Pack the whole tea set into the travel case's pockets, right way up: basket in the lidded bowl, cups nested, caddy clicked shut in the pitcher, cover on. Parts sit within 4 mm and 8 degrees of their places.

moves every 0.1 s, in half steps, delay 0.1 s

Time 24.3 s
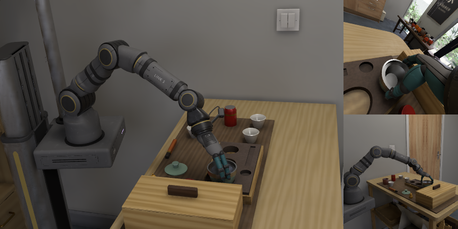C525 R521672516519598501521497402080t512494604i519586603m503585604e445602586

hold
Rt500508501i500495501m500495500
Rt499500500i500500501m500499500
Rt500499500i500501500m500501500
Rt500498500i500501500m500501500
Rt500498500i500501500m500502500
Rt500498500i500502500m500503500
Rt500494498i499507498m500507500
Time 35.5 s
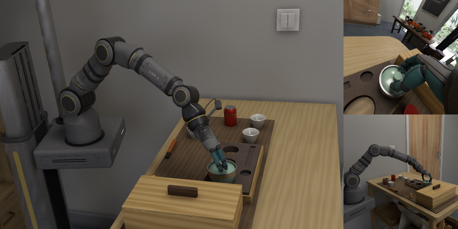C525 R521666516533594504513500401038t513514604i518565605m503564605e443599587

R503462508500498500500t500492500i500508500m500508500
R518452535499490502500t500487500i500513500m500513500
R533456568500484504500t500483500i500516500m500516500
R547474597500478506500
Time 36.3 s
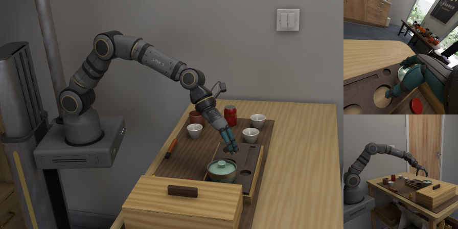C525 R530660534529595508526500403076t513495604i518583605m503583606e441595593

R559522626498474506500
R559522626498474506500
R559522626498476506500
R559522626498478504500
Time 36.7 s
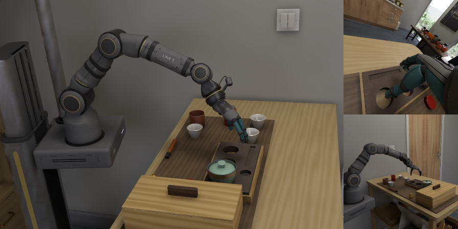C525 R539663554524596510539500408076t513495604i518583605m503583605e444596599

R559524624498480504500
R556528621498484504500
R552532610499488502500
R539534583
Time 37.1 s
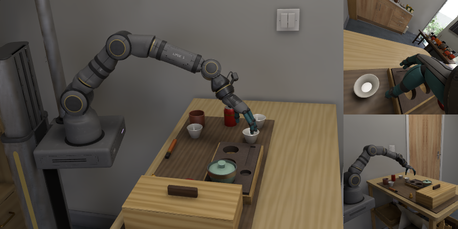C525 R548667575521597511549500413076t513495604i518583605m503583605e449600605

R524532553500496500500
R513526527
R505518513
hold
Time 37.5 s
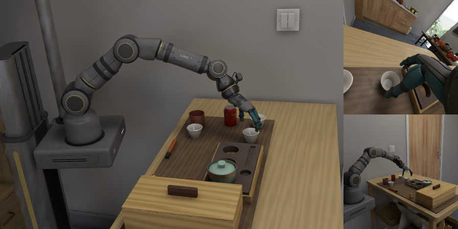C525 R553672586520597512552500415076t513495604i518583605m503583605e453604610

hold
hold
hold
hold
R501514498
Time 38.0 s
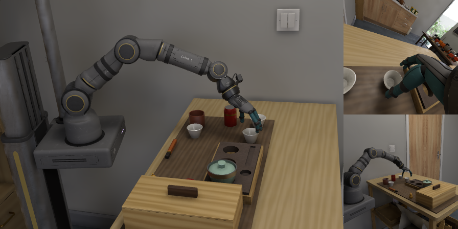C525 R553674587520597512552500415076t513495604i518583605m503583605e454605610

R499528497
R499540497
R499540497
R498530499
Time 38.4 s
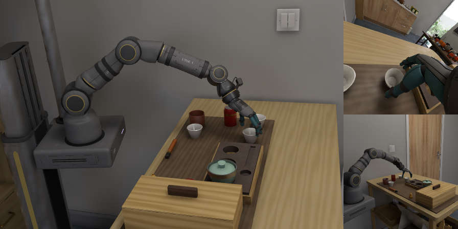C525 R553678586520597512552500415076t513495604i518583605m503583605e454606610

hold
R500506500
hold
hold
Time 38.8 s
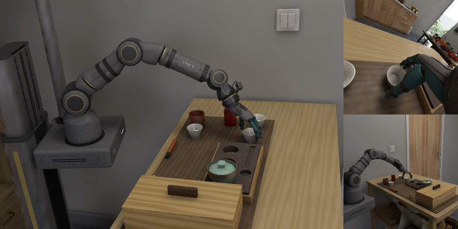C525 R553681586520597512552500415076t513495604i518583605m503583605e455607611

hold
Rt500505500i500495500m500496500
hold
Rt500505500i500495500m500496500
Rt500505500i500495500m500495500
Rt500505500i500495500
Rt500505500i500495500m500495500
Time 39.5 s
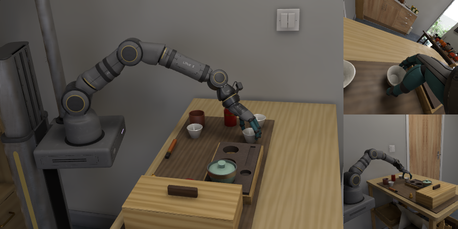C525 R553681586520597512552500415065t513501605i518577605m503578605e455607611

Rt500505500i500495500m500495500
Rt500505500i500495500m500495500
Rt500505500i500495500m500495500
Rt500499500i499500500m500495500
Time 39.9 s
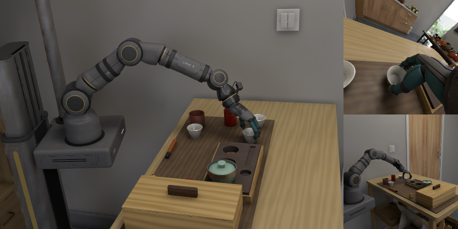C525 R553681586520597512552500415053t513506605i518571605m503572606e455607611

Rt500499500m500495500
Rm500495500
Rt500506500i500497500m500500499
Rt500512500i500494500m500499499
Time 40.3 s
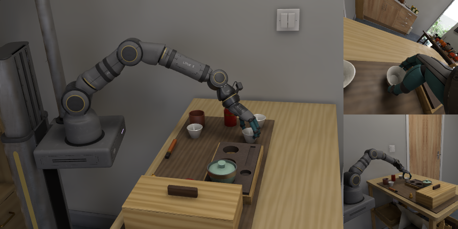C525 R553681586520597512552500415052t513505604i517571605m503567606e455607611

Rt501516499i500491499m500498499
Rt501513499m500496499
R499488497i500491499m500494499
R496470494
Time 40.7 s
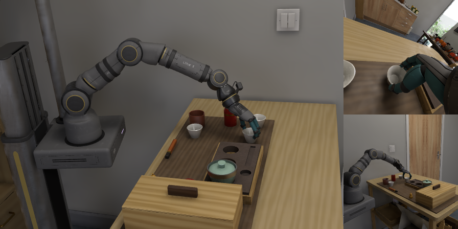C525 R553681586520597512552500415048t513508605i517570605m503569605e455607611

R483450478500502500500t500512499
R465438453500504500500
R444438425500506500500
R427446405500506500500
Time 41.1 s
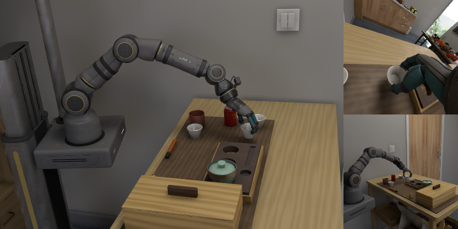C525 R550674582520597512551500414048t513508605i517569605m503568605e453604610

R420458396
R417472392500504500500
R428488408
R449506434
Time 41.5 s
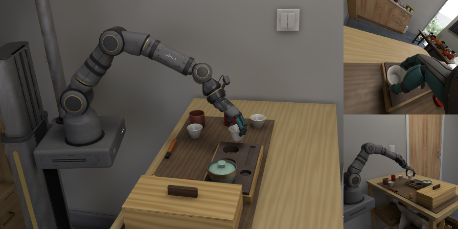C525 R538667566521597511549499413048t513508605i517569605m503568605e444595604

R468516461
R485518479501502503500
hold
R498506495
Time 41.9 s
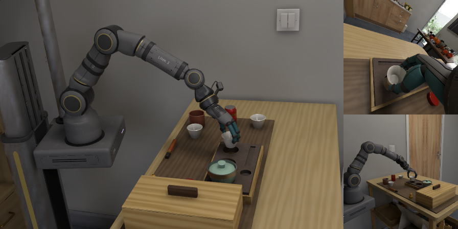C525 R533669559520597511549500413048t513508605i517569605m503568605e441593601

hold
hold
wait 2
R500512500499500497500
R500522500
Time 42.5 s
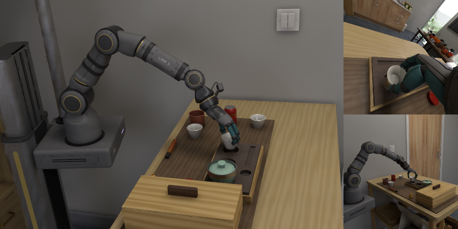C525 R533670559520597511548500412048t513508605i517569605m503568605e441593601

R500534500
R500536500
R498534499
R500528500m501496500
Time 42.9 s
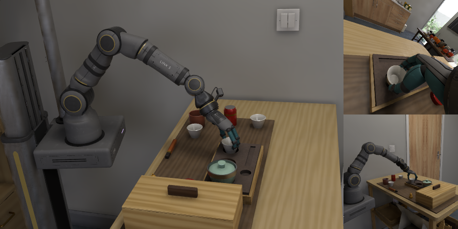C525 R533675559521597511548499412048t513508605i517569605m503568605e443594602

R500516500
hold
hold
hold
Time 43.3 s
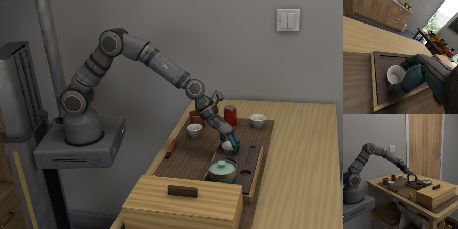C525 R532678559521597511548499412049t513508605i518570605m504568606e444595602

Rt501509500i500494500m500497500
Rt500503500i500498500m500499500
Rt500499500i500501500m500501500
Rt500499500i500501500
Rt500499500i500502500m500502500
Rt500498500i500502500m500503500
Rt500495500i500506500m500508500
Rt500490500i500510500m500514499
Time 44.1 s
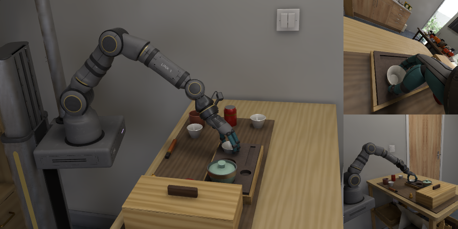C525 R532678559521597511548499412053t513505605i518572605m504570605e444595602

Rt500492500m500515499
Rt500496500m500508500
Ri500501500m500501500
Rm500497500
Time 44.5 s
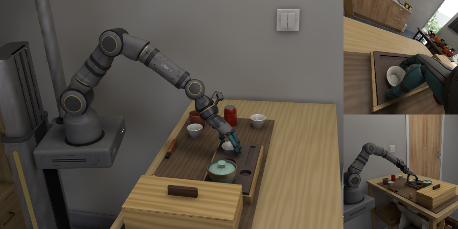C525 R532678559521597511548499412073t513497605i518582605m504583605e444595602

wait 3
R500482500500498500500t500498500i500502500m500501500
R496466505
R482452529501494498500
R463452558501492498500
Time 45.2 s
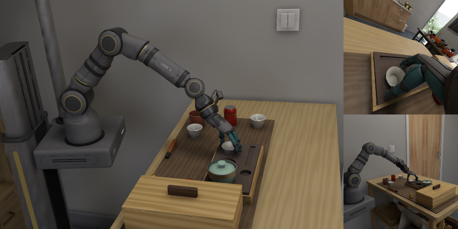C525 R532676559521597511549499413075t512495605i518583605m504583605e443595602

R448464585503490499500
R437478600503490499500e424456532
R432490608503488499500
R430496612503488499500
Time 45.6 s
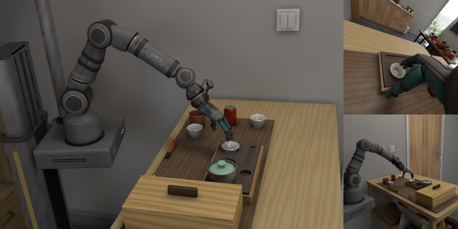C525 R525669570522597512553499415076t512495605i518584605m504583605e433588607

R429500614503488499500
R430502612502490501500
R432508608502492501500
R437514600502494501500
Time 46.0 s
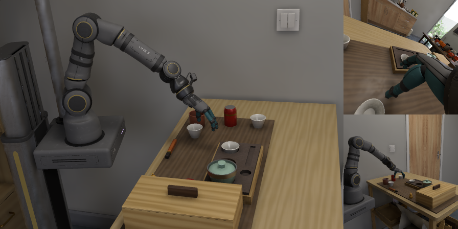C525 R514669588522596515558499418076t512495605i518584605m504583605e421583610

R452520575
R469524548
R486522524
R493516512
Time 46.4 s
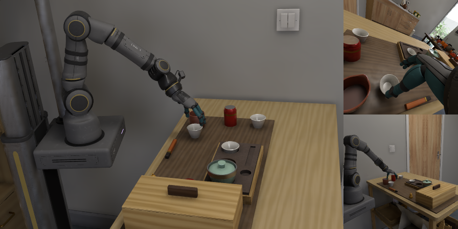C525 R506671602522596516560499420076t512495605i518584605m504583605e414581611

hold
hold
hold
hold
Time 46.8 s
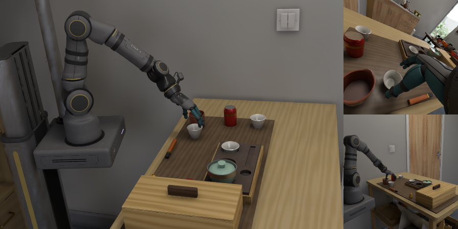C525 R504673603521596516560500420076t512495605i518584605m504583605e415581611

hold
R503516499
R503530499
R501542498
R501542498
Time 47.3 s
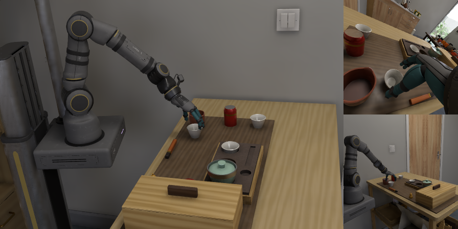C525 R505676603521596516560500420076t512495605i518584605m504583605e416581612

R501530498
hold
hold
hold
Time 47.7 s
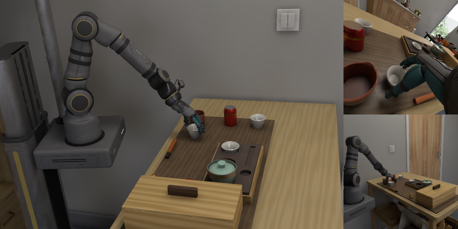C525 R505681603521596516560500420076t512495605i518584605m504583605e420583613

hold
Rt500502500i500496500m500496500
Rt500505500i500494500m500494500
hold
Rt500504500i500495500m500495500
Rt500504499i500494500m500495500
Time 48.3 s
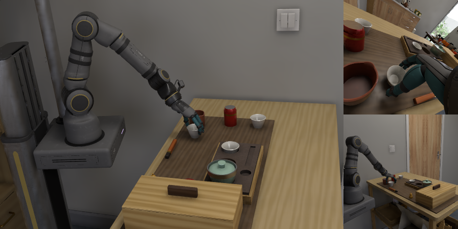C525 R505681603521596516560500420067t513499605i518578605m504578605e420583613

Rt500504500i500494500m500495500
Rt500504500i500494500m500495500
Rt500505500i500494500m500495500
Ri500495500m500495500
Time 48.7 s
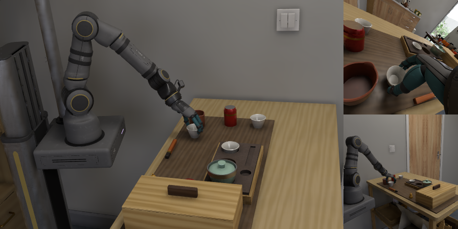C525 R505681603521596516560500420056t513503605i518572605m504572605e420583613

Rt500499500i500499500m500495500
Rt500499500m500495500
Rm500498500
Rt500507500i500497500m500501500
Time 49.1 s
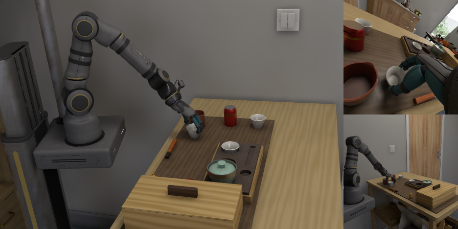C525 R505681603521596516560500420052t513504604i518570605m504567605e420583613

Rt501513500i500494500m500499500
R501498498t501515499i500492499m500498499
R502484496m500496499
R506466490500502500500t500513499i499490499m500494499
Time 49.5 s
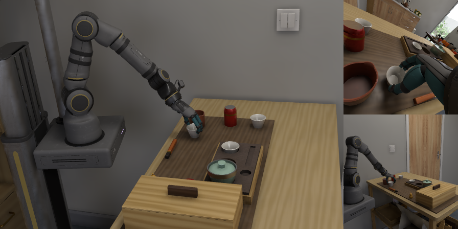C525 R505681603521596516560500420049t513507604i518569605m504568605e420583613

R520452467500504500500
R535446441500508500500
R552448415500510500500
R560456401500510500500
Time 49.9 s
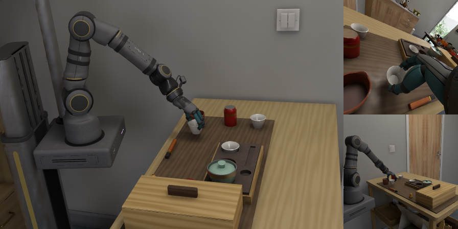C525 R507675599522596515559500419048t512507604i518569605m504567605e418582612

R566462393500510500500
R567468389500510500500
R568470387500510500500
R568474387500510500500
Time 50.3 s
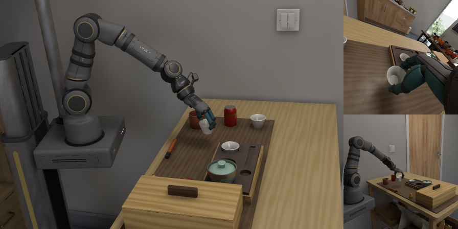C525 R517668583522596514554500416048t512507604i518569605m504567605e424584610

R566478391501508498500
R562486398499506497500
R547498422
R530510448498502499500
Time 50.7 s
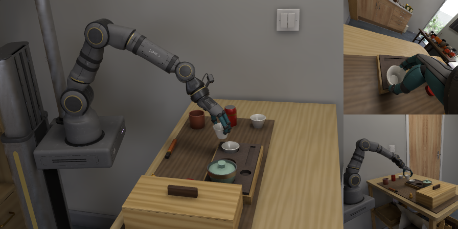C525 R528665566523596514549501413048t512507604i518569605m504567605e434588604

R516514472
R508512486
R505506493
hold
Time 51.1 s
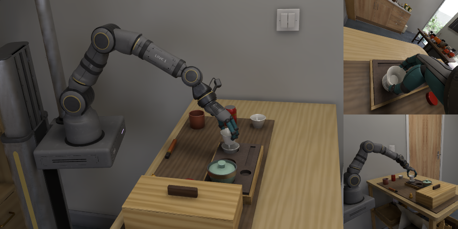C525 R532666559523596513549500413048t512507604i518569605m504567605e439592601

hold
hold
hold
R501510498498500499500
R501522498496500500500
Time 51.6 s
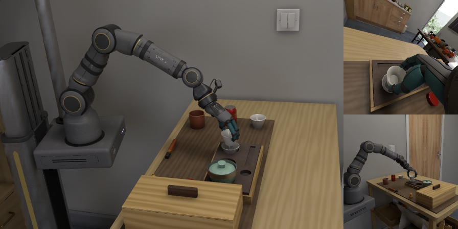C525 R532667559523596513549500413048t512507604i518569605m504567605e439592601

R501534498
R500538500
R501534498
R499528497
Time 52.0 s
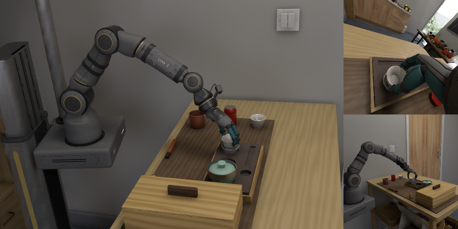C525 R533672559523597511549498413048t512507604i518569605m504567605e441593602

R500516500
R500508500
hold
hold
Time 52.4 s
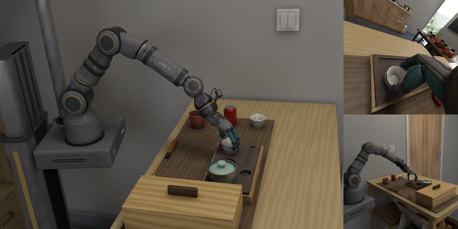C525 R533675559523597511549498413048t512507604i518569605m504567605e442594602

hold
Rt501509500i500493500m500496500
Rt500503500i500498500m500499500
Rt500499500i500501500m500501500
Rt500499500i500501500
Rt500499500i500502500m500502500
Rt500498500i500502500m500503500
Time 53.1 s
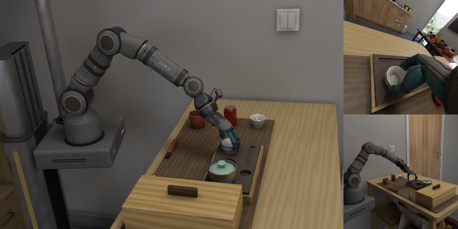C525 R533675559523597511549498413052t512505604i518570605m504568605e442594602

Rt500495500i500506500m500507500
Rt500490500i500510500m500512500
Rt500493500
hold
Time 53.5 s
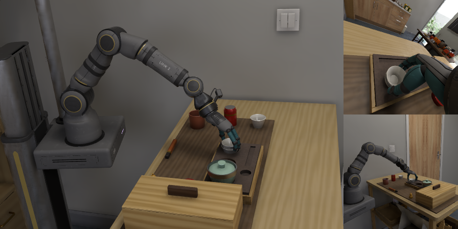C525 R533675559523597511549498413063t512500604i518576606m504575605e442594602

hold
hold
R500482500t501499500i500503500m500502500
R504464506
R516448528501496498500m500502500
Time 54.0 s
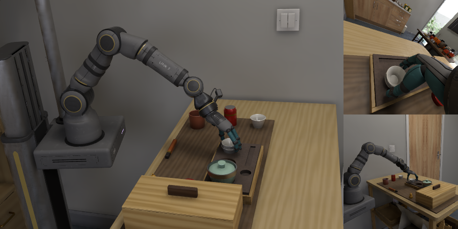C525 R533674559523597511549498413073t512496604i518582605m503582605e442594602

R534444555503490497500t500499500
R550460583504486495500
R560478601504486495500
R565496611504484495500
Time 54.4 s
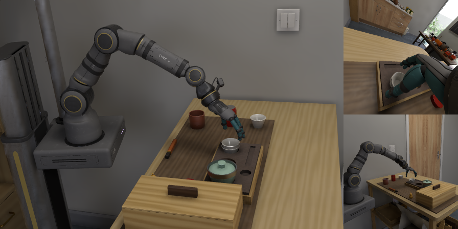C525 R537666566524596513552498415077t513495604i518584605m503583605e441593603

R568504614504484495500
R568508614507484494500
R567510616506484496500
R567512616506486496500e540538523
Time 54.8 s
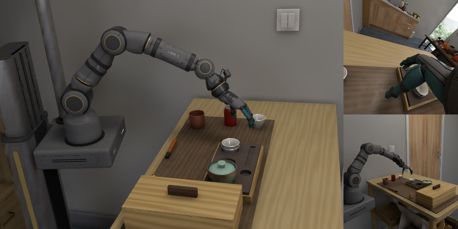C525 R547666584525595517559499419077t513495604i518584605m503584605e445596608

R568512614504488495500
R565516611504490495500
R560520601503492497500
R544526577
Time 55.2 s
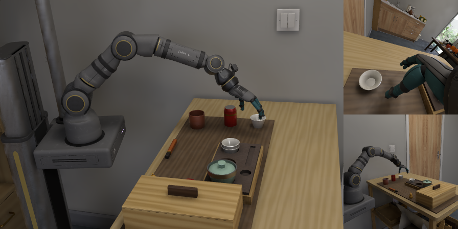C525 R558668602525594521565500424077t513495604i518584605m503584605e452603612

R528528548
R513522525
R506516511
hold
